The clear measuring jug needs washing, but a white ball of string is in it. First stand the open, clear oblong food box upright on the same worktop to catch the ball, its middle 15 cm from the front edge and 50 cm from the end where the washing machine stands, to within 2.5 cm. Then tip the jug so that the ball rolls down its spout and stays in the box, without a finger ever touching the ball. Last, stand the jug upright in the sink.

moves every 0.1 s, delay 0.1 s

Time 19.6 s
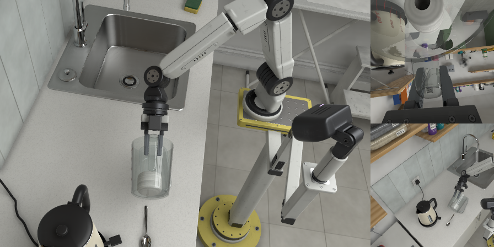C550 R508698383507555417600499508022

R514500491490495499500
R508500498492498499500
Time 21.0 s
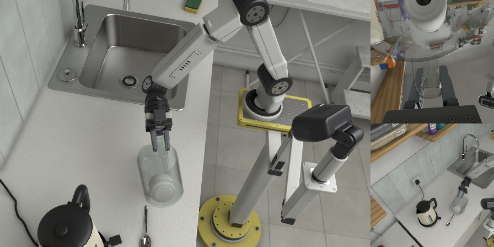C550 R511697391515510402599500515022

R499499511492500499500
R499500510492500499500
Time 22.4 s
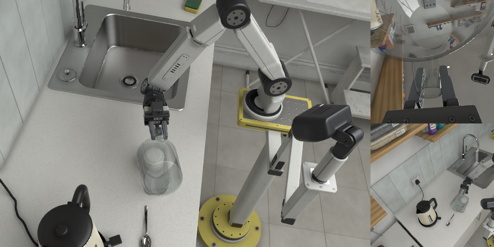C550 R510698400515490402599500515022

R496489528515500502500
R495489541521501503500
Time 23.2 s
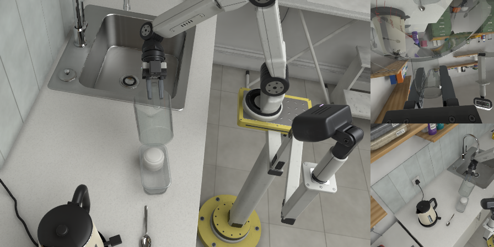C550 R504696438512553416599500514022

R496518559528501503500
R496521559528501503500
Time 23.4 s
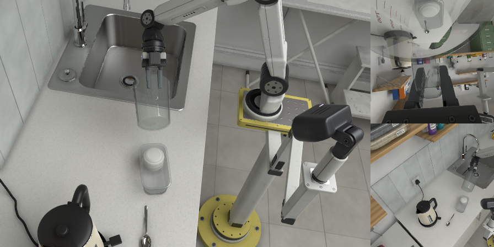C550 R503699451509569428599500513022

R497524559528501502500
R498527558528501502500
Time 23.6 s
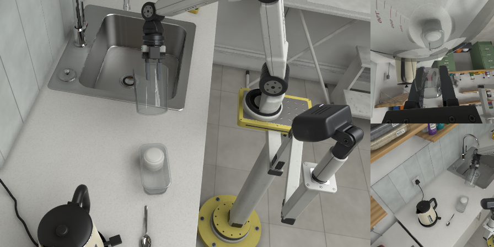C550 R502704463507582444599500512022

R499530556529501502500
R500531555529501502500
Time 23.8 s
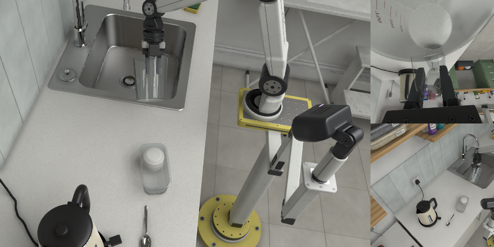C550 R501709475504592461599500511022

R501533554529501502500
R501535553528500501500
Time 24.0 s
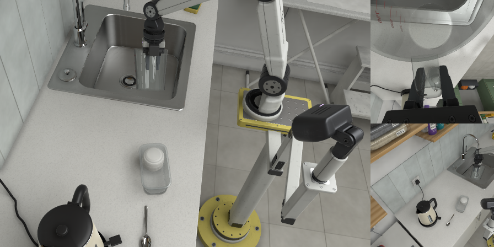C550 R501716487502598481600500510022

R502535550528500501500
R502534546527501501500
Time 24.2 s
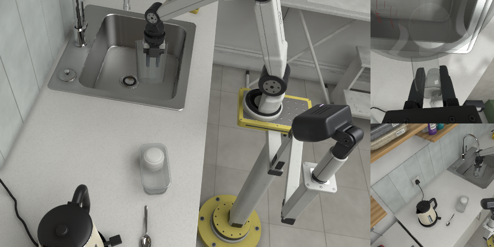C550 R501723498501600501600499509022

R502531539524501502500
R502529533521500501500
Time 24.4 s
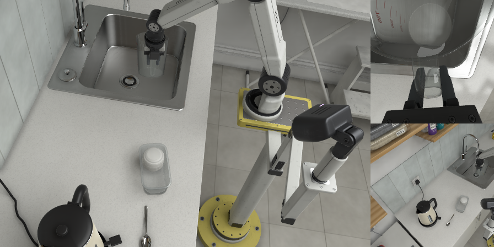C550 R501730507499598520600499508022

R502530530517500501500
R501534531514500501500
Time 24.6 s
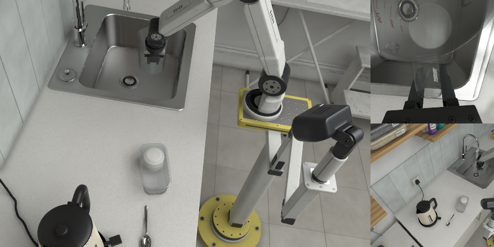C550 R501736514498594534600499508022

R502539532510500501500
R503543533506500500500
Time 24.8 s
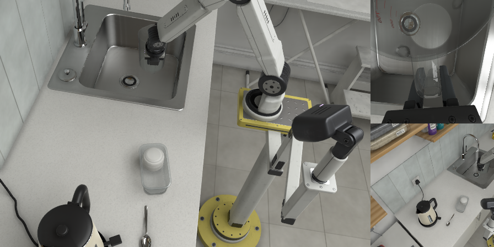C550 R501743521497591542600500508022

R504546532
R505549529501501500500
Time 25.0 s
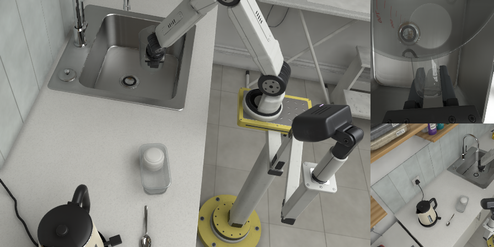C550 R502752528497589544600500508022

R505549524
R504546518
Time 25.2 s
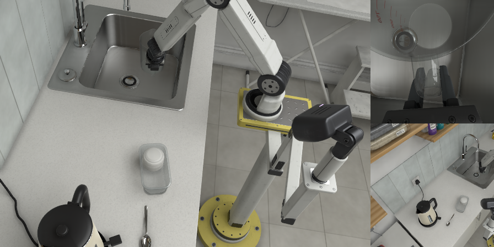C550 R503762534497589545600500507022

R503539512
R502529506
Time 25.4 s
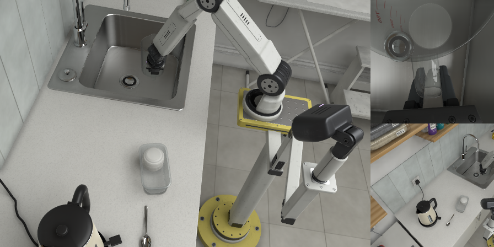C550 R503772537497589545600500507022

R501518502
R500511500
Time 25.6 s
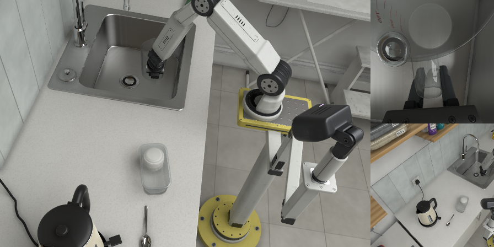C550 R504777539497589545600500507022

R500505500
hold
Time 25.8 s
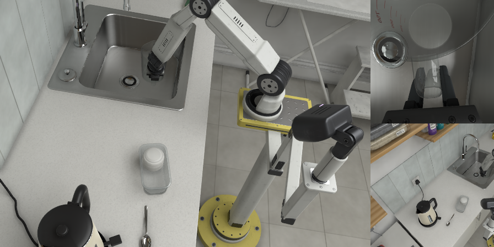C550 R503779539497589545600500507022

hold
hold
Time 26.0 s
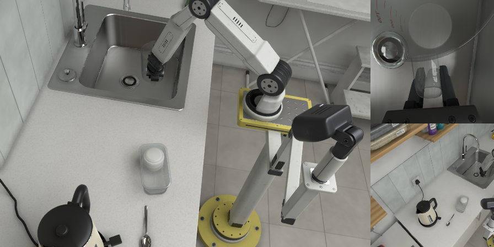C550 R503779539497589545600500507022

R500501499500500500530
hold
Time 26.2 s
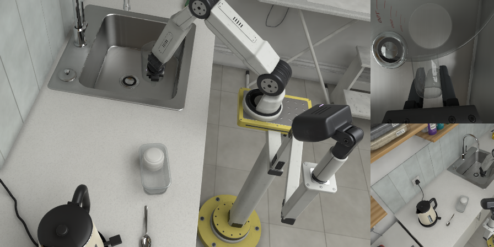C550 R503779539497589545600500507034

hold
hold
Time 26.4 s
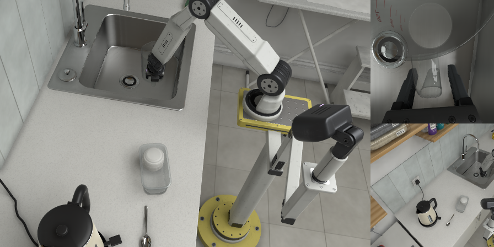C550 R503779538497589545600500507052

R500498500
R500496499
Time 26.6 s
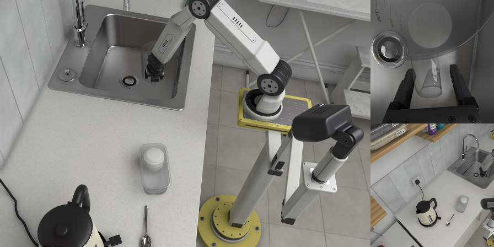C550 R504779538497589545600500507052

R500492496
R500488494
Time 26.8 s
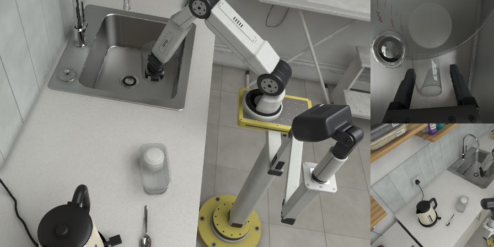C550 R504778538497589545600500507052

R500484492
R501481491
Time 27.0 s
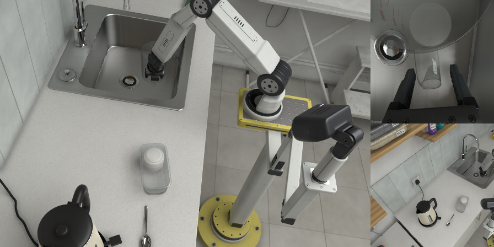C550 R504775537497589545600500507052

R500478491
R500476492
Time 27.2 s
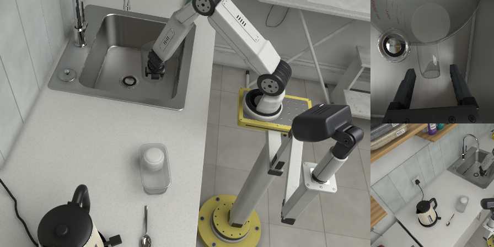C550 R504771535497589545600500507052

R500474494
R500471496
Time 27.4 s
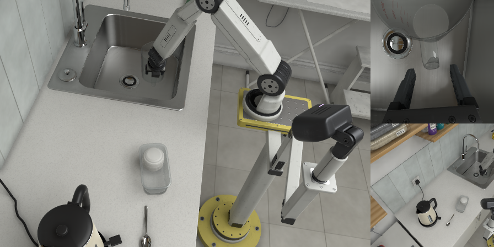C550 R504766533497589545600500507052

R500468496
R500465496
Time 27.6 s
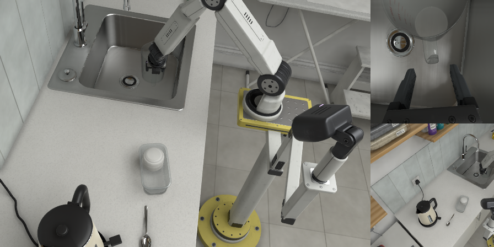C550 R504759532497589545600500507052

R500466496
R500470496
